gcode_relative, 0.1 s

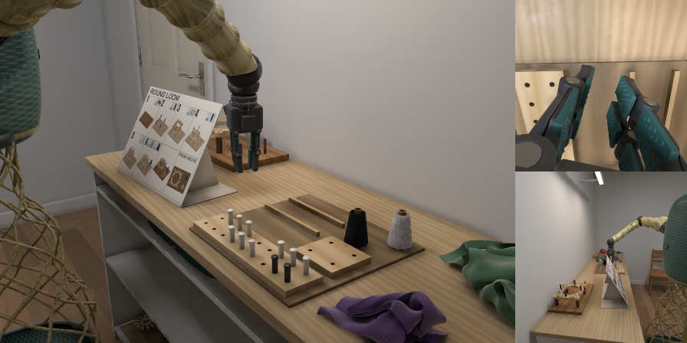R 552 -489 144, 1 1 -100, 95 -33 0, 26. Base. Camera -97 -1460 521, 55 77 -33, 81 -58 -1

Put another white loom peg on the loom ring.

G91 G1 X-8.7 Y-5.0 Z-1.1 A0.0 B0.0 C-0.2 S26.2
